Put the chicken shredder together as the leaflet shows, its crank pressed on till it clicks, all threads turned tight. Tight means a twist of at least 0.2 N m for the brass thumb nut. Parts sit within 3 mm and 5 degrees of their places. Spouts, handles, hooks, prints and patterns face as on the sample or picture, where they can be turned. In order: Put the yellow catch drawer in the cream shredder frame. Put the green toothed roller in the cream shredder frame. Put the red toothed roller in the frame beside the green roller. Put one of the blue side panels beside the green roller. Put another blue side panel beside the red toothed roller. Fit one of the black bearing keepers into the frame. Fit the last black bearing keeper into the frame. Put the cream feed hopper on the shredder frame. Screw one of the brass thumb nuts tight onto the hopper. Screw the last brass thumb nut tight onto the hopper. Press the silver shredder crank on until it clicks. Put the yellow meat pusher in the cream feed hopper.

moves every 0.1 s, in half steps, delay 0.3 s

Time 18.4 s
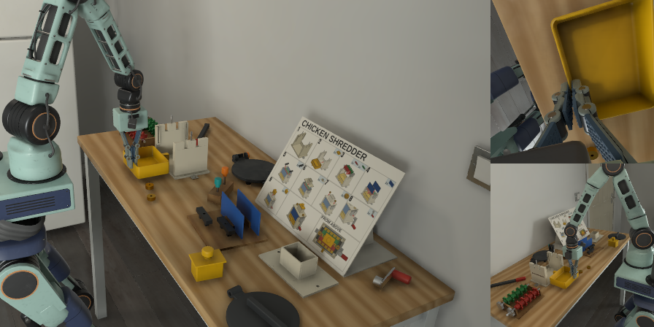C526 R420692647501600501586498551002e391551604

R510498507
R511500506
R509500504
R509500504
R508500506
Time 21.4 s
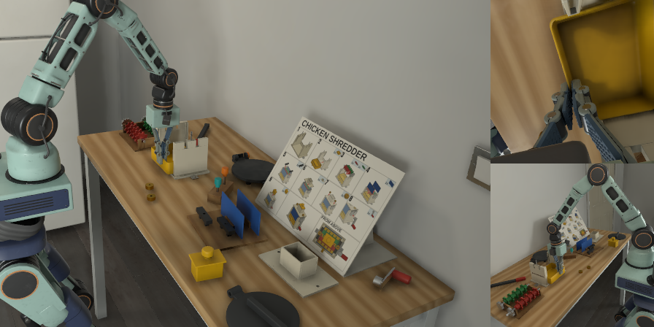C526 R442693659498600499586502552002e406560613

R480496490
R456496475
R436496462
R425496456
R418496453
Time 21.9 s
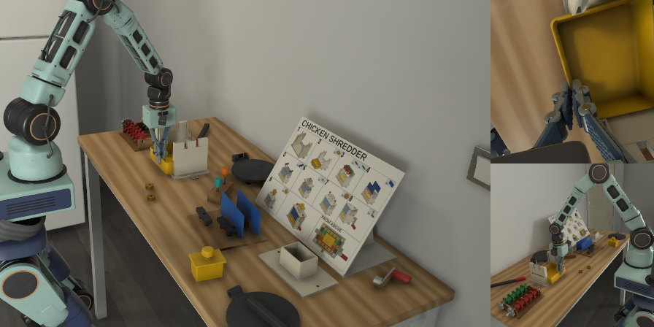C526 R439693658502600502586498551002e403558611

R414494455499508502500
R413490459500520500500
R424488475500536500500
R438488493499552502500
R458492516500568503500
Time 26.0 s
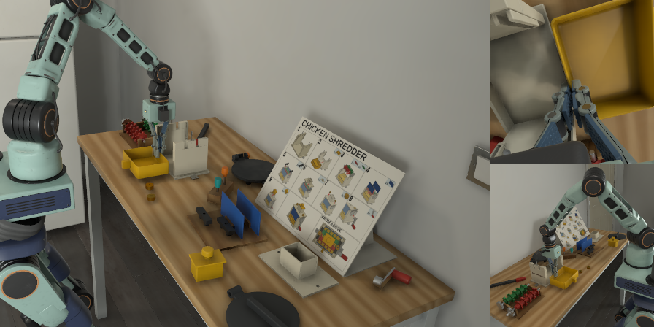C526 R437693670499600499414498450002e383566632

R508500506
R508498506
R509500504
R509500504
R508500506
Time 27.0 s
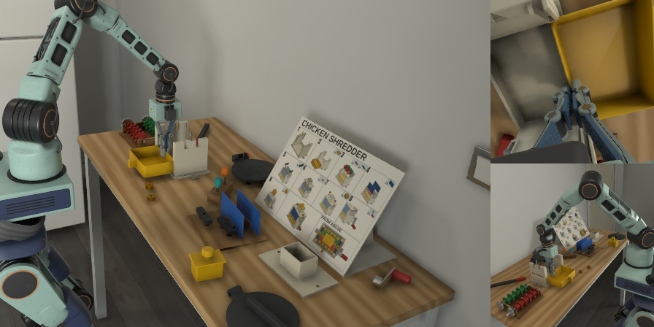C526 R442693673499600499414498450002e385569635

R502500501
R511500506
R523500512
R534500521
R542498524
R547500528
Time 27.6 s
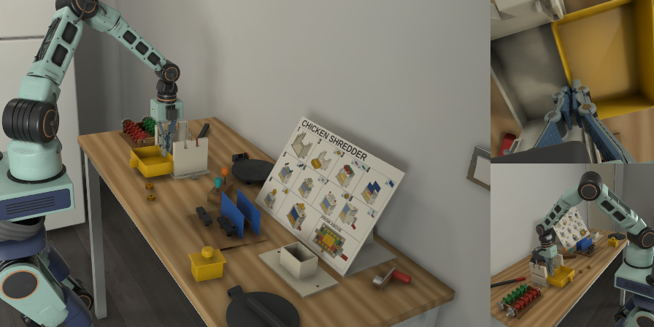C526 R444693673499600499414498450002e386569635

R547500528
R545500527
R544498525
R536500519
R524500515
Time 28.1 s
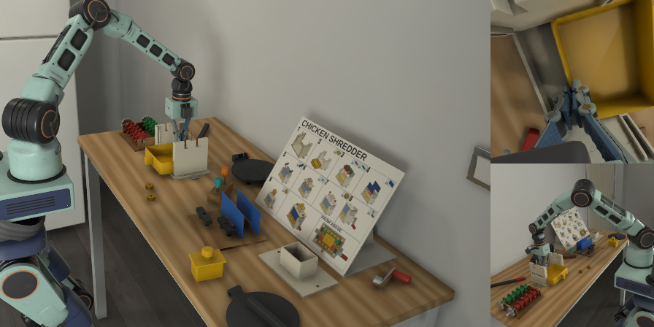C526 R455693680498600499414498450002e393576640

R517500510
R514498508
R512502507
R508502506
R503502502
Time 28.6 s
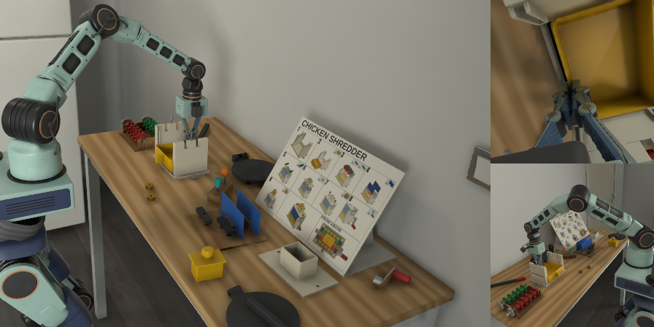C526 R463693685499600499414498450002e399582642

hold
hold
R500500500500500500510
R500500500500500500505
hold
hold
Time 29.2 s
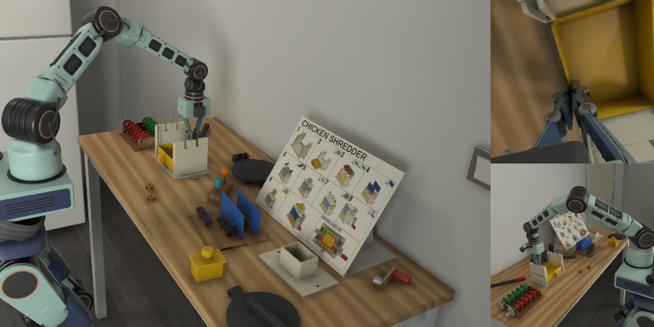C526 R464693686499600499414498450002e400584643

R500494500
R500478500
R500452500
R500420500
R502396501
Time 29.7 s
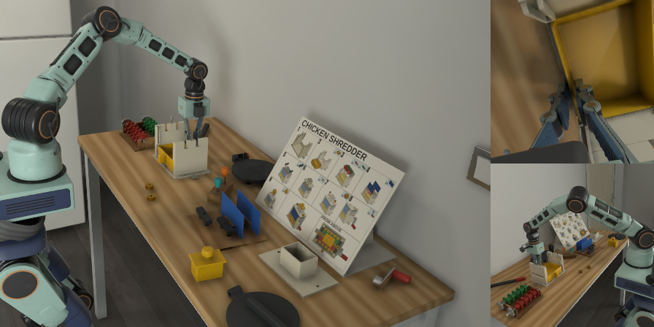C526 R464693686499600499414498450011e400583642

R502384501
R499394502499498502505
R498416503499496502500
R488446513498486499500
R473476529497472498500
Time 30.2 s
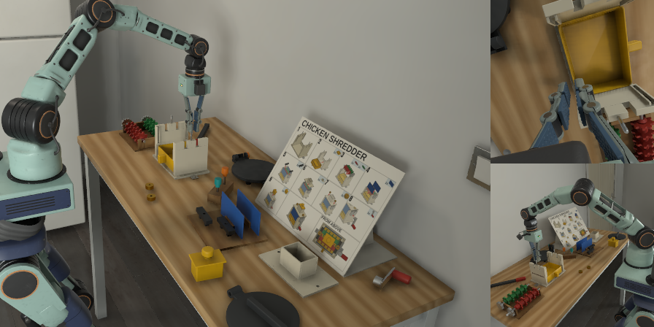C526 R464670686499600500414499450011e397575637

R454492551495452496500
R441500568494434495500e470514523
R432502577495424494500e464514525
R427504580496420492500
R428516579499420492500
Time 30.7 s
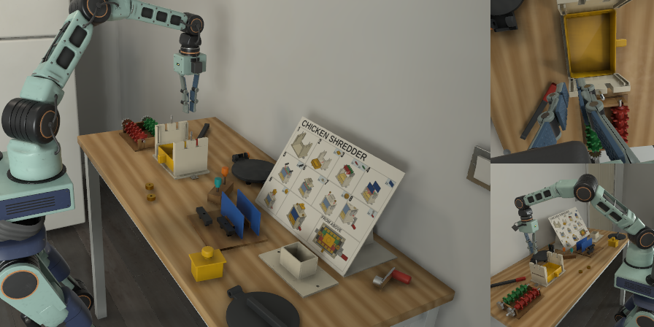C526 R459657692501600498426499432016e394572636

R433536575499424492500
R436554572500428493500
R433564575503426492500
R438562569503430492500
R445558559502442494500
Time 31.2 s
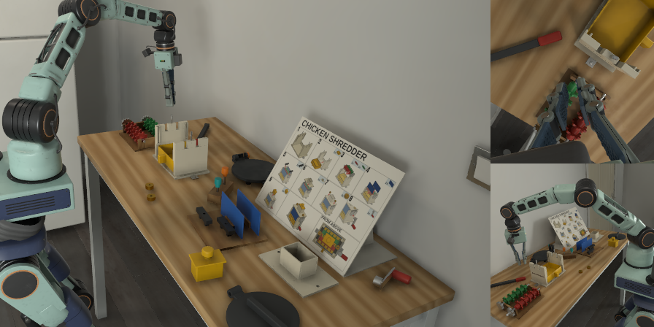C526 R440661713511599498490499401016e385576642

R464550541502460497500
R482542521502478497500
R495526506
hold
R500502500502500501500
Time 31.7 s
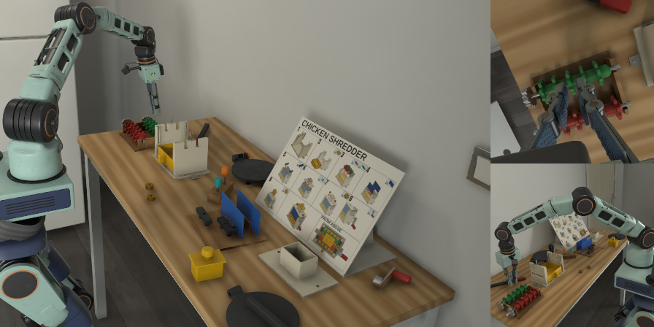C526 R425677729515599507546499411016e381583647

hold
hold
R500506497499498502500
R498514496499496502500
R498524496500496500500
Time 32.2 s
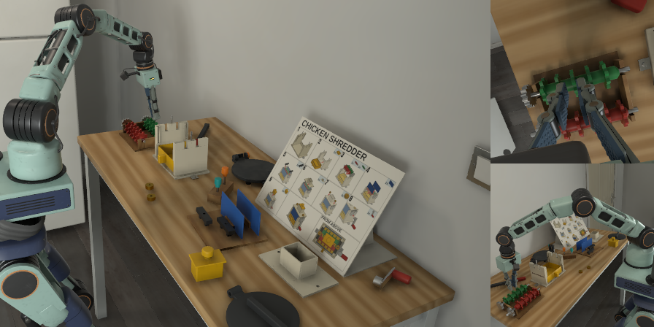C526 R424680730515598509549500413016e380583648

R498530499
R498528499
R500520500
R500510500
hold
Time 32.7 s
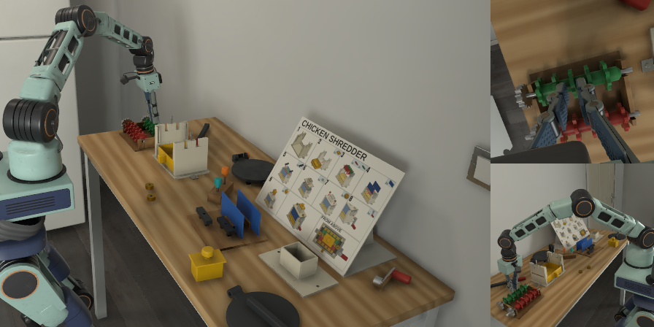C526 R424685729515598509551500414016e381584649

hold
R501500498500500500484
hold
hold
hold
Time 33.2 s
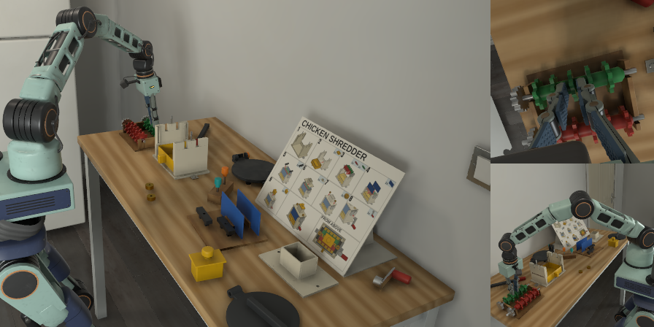C526 R424688729515598509551500414016e381585649

hold
hold
hold
hold
R499484502
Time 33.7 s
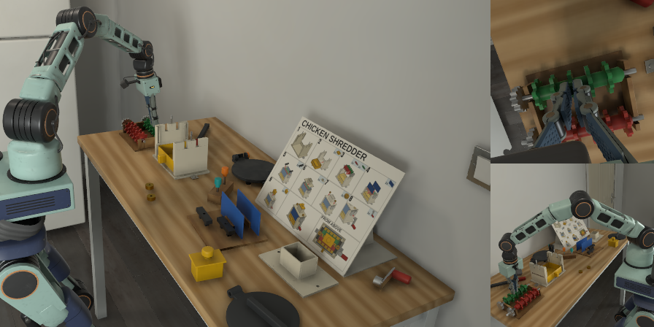C526 R424688729515599509551500414005e381585649

R499466502
R500434500
R501408498500496500500
R507388490499482502500
R514386478499464502500
R525400464498444503500
R529418455495426504500
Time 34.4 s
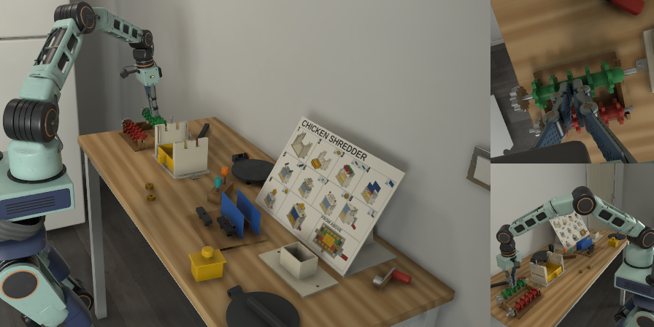C526 R424675729515598509552500414005e381580646

R535444451495418504500e535464454
R533470450496418502500
R530486450494416501500
R533492450494414501500
R533496450494416501500
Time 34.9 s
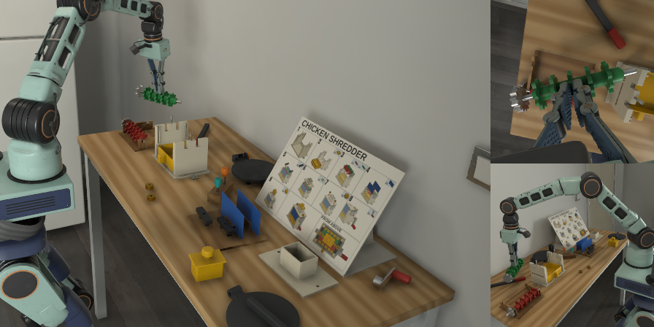C526 R431651719507599513589500455005e388568633

R534496448496416499500
R531496449494416498500
R531496449494416498500
R533498450497416498500
R534498448497416498500
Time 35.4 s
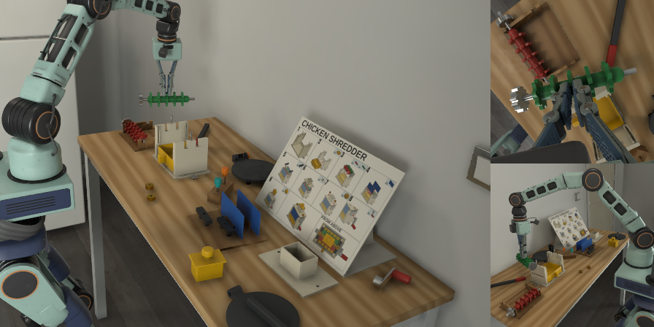C526 R439649706498599510595499531005e398564624

R534496448498416496500
R534496448498416496500
R533498450498416496500
R533498450499416494500
R533498450501418496500e506488469
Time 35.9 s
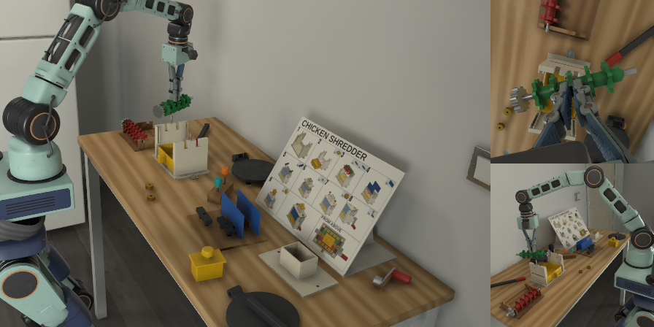C526 R449648692496600503544499590005e405562617

R531498453502422497500
R523506462501436498500
R518516473500454497500
R509542484500476497500
R502562494500492500500
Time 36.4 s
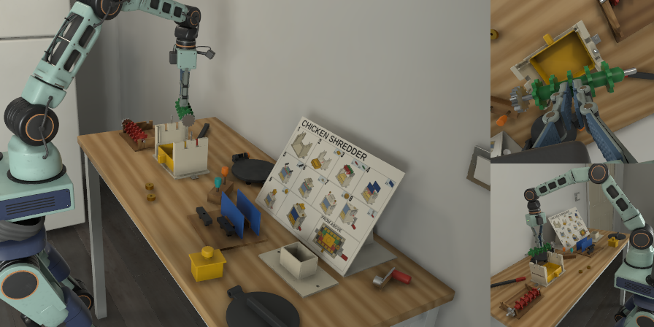C526 R458648678498600501470498595005e408559608

R498560499
R500540500
R498518499
hold
hold
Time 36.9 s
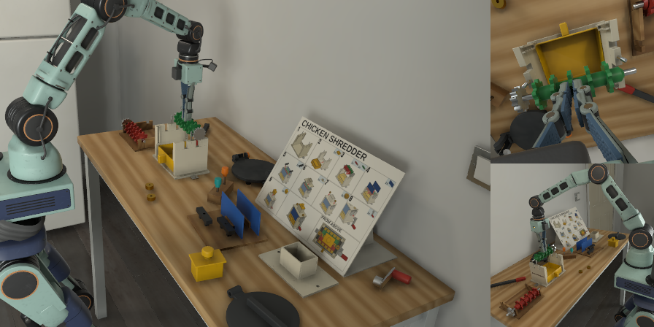C526 R460660675499600501449499586005e412561607

R500496500
hold
R501500498
R502504497
R502506497
R501508498500500497500
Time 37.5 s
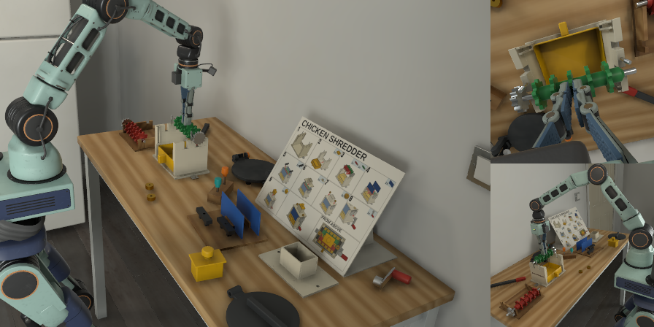C526 R460662675499600501450499586005e412561608

R500510500
R499510502
R500508500
R500508500
R500510500
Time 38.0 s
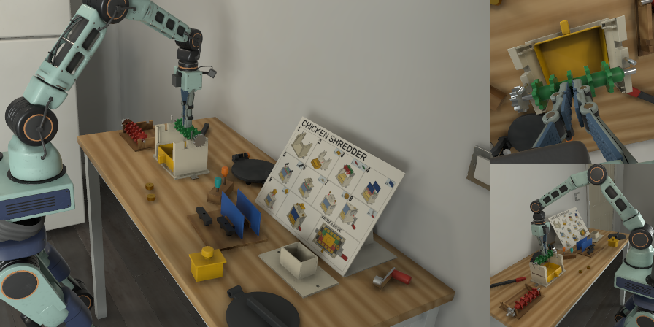C526 R461665674501600501449499586005e412561608

R500512500
R498510499
R498510499
R500510500
R500510500
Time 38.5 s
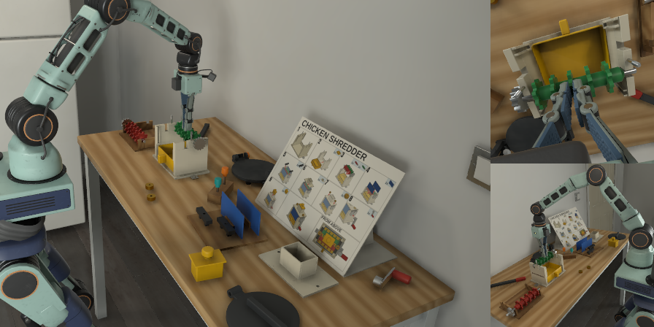C526 R461668674500600501449499586005e413562609

R500508500
R500508500
R500510500
R500500500
hold
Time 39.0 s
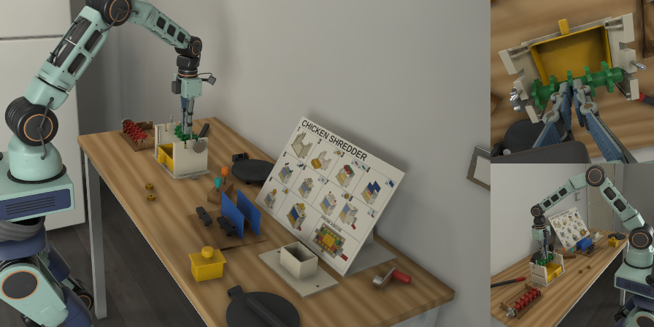C526 R460670674501600501450499586005e414563609

hold
hold
hold
hold
R500500500500500500510
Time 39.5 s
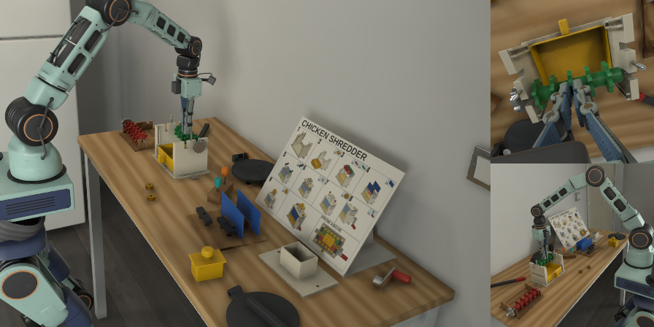C526 R460670674501600501450499586005e414563609

R500500500502500501508
hold
hold
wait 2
R501496498
R500484500
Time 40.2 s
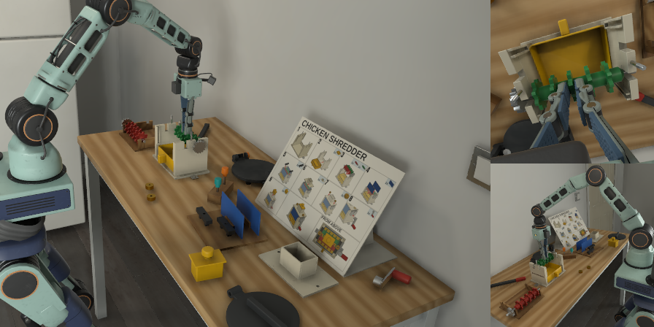C526 R460670674500600502449499586016e414563609

R500466500
R500446500
R496442505499500502503
R484456515499500502503
R463478532
